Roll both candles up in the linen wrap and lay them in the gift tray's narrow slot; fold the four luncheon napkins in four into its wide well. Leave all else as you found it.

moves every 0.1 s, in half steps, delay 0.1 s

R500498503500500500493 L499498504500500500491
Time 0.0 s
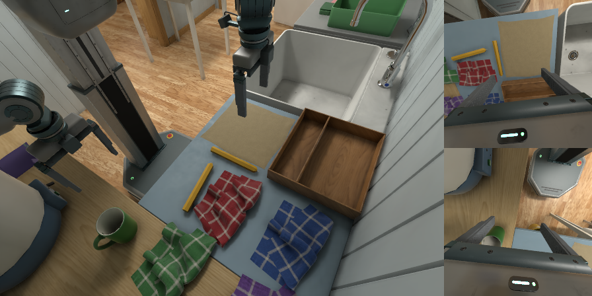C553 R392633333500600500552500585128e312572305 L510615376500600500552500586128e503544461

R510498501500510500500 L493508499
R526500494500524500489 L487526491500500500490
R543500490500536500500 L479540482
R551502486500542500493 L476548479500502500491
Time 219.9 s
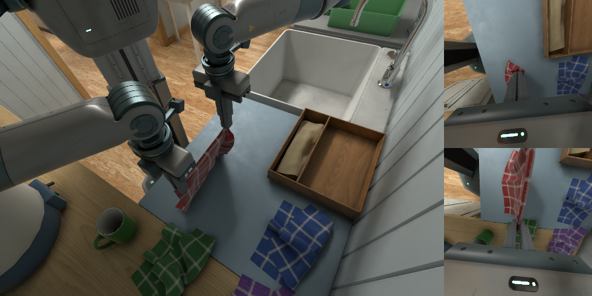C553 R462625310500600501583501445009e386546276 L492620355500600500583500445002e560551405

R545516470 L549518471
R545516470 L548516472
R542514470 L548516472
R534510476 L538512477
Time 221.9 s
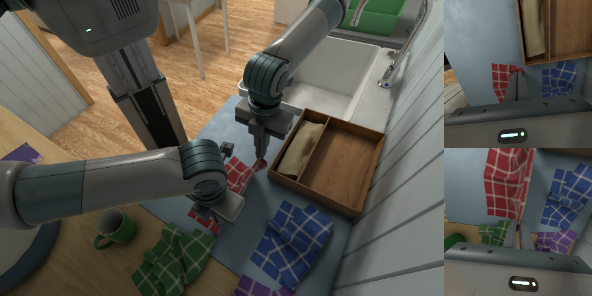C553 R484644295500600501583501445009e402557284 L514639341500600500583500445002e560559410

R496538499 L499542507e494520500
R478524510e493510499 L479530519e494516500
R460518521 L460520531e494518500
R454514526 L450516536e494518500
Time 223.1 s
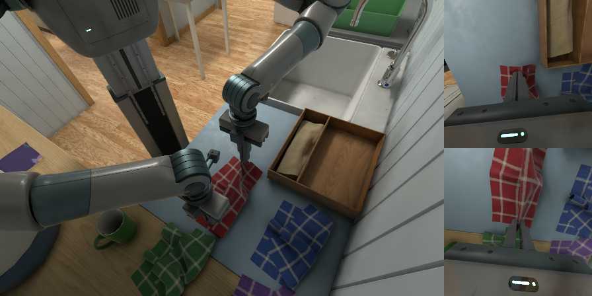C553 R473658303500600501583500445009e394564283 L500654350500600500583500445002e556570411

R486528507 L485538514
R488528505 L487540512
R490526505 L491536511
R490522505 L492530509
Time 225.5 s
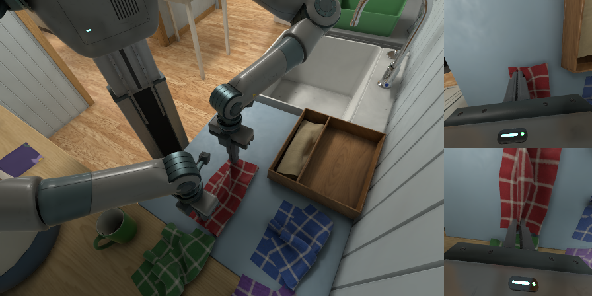C553 R468666307500600501583500445009e391569284 L492665355500600500583500445002e553577411

R509508489 L518514494
hold
hold
R500500497498500499504
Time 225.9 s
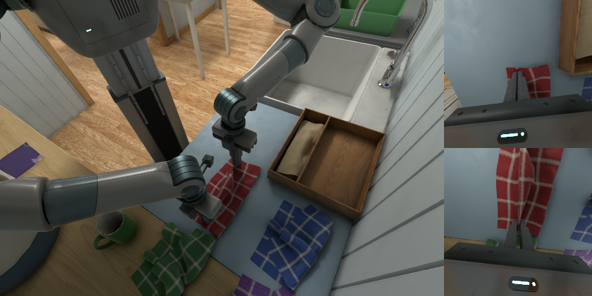C553 R469667306500600501583500445008e392569285 L494666354500600500583500445002e553577411

hold
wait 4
R496502499 L502504504
R496504499499500502510 L502508504500500500505
L502508504
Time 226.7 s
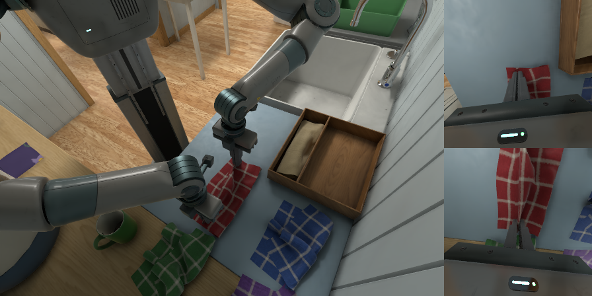C553 R469667306501600501583500445007e392569285 L494667354500600500583500445003e553577412

R494504500500500500509 L500506503500500500505
R495500503 L499502502
R492500506500500500506 L497502503500500500504
R491500508 L496502505
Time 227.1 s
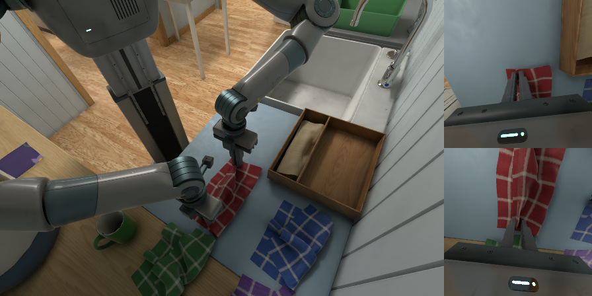C553 R469667306501600501583500445017e392569285 L494667354500600500583500445011e553577412

R488500508500500500507 L495502506500500500504
R488500508 L495502506
R488500508500500500507 L493502505500500500504
R488500508 L493502505
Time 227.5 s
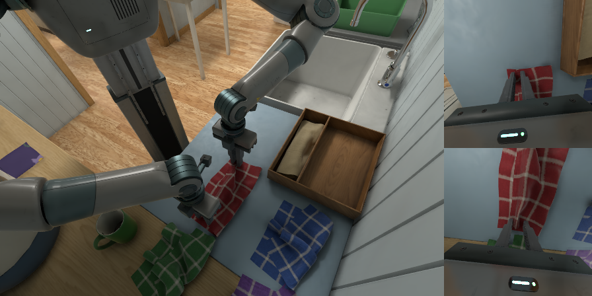C553 R467667307500600500583500445036e390569284 L494667355500600500583500445018e553578412

R488500508500500500506 L493502505500500500504
R488500508
R489500506500500500507 L496502505500500500504
R492500506 L496502505
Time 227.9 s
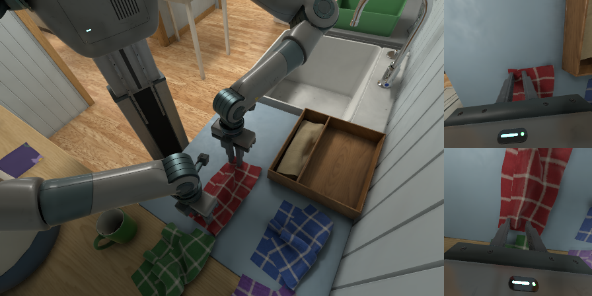C553 R466667308500600500584500445048e389570284 L493667355500600500584500445026e552578412

R493500505
L497502503
R497498503 L497500503
R497490503 L497492503
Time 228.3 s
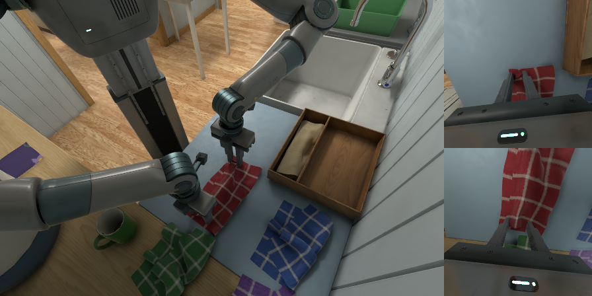C553 R465667308500600500583500445049e389570284 L493667356500600500584500445026e552578412

R499478502 L497480503
R499460502 L499460502
R499448502 L500446500
R496456502 L500454500
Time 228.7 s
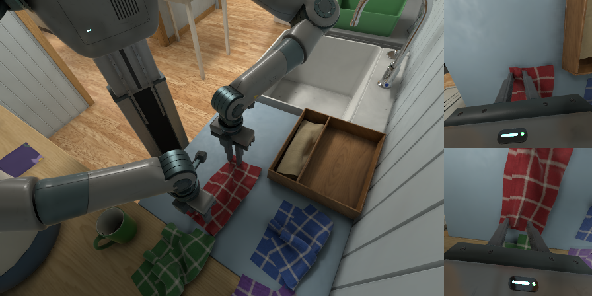C553 R465664308500600500583500445049e388567283 L492664356500600500583500445026e554576412

hold
hold
hold
hold
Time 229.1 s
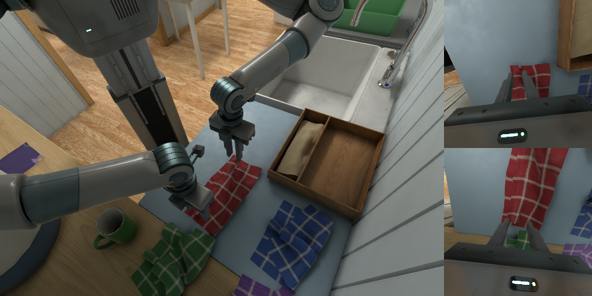C553 R464659308500600500583500445049e388565282 L493659356500600500584500445026e554574412

hold
R500498503
hold
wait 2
L498492499498484499500
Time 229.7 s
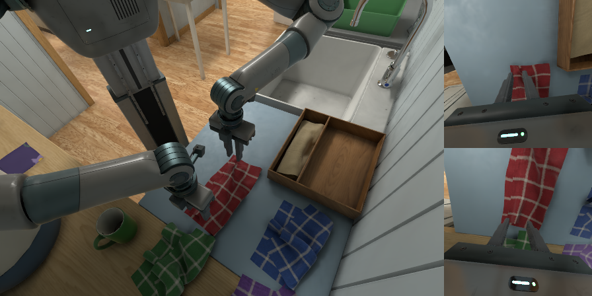C553 R465659309500600500583500445049e388565282 L493659356500600500584500445026e554574412

L503484497500468500500
L505478494500456500500e500498500
L507478495500452500500e500498500
L505480494500452500500
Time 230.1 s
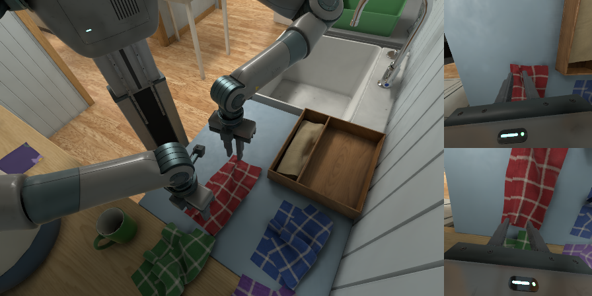C553 R465659309500600500583500445049e388565282 L493657355500600500592500461026e554574412

R499500502 L505484494500452500500
L507488495500452500500
L507492495500452500500
L507496495500452500500
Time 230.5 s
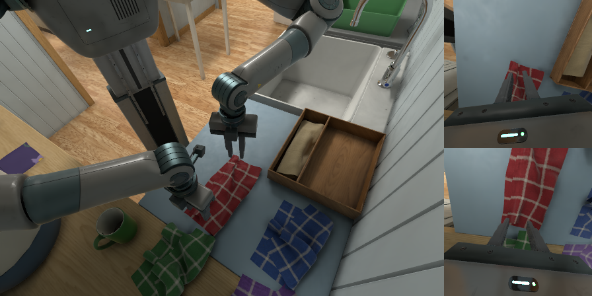C553 R465660309500600500583500445049e388565282 L495654354500600500599500488026e554576413

L507498495500452500503
L508498494501452498500
L508500494500452500500
L505502494500452500500
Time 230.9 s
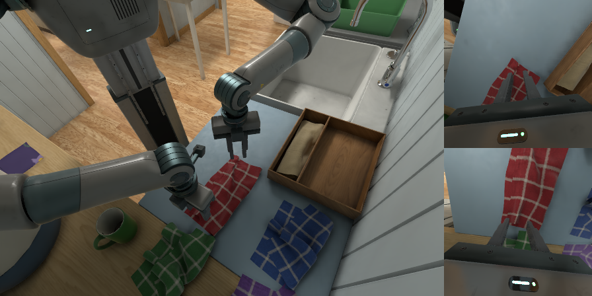C553 R465660309500600500583500445049e388565282 L496654353500600500599500516029e553578415

L507502495498452499500
L507504495498452499500e495510503
L507506495500452500503
L505506494500452500500
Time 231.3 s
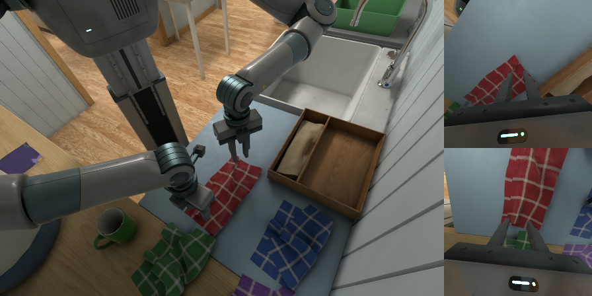C553 R465659309500600500583500445049e388565282 L497655352500600500590500543029e553580416

L505508494500452500500
L505510494500452500500
L507514495500452500500
L507516495498452499500
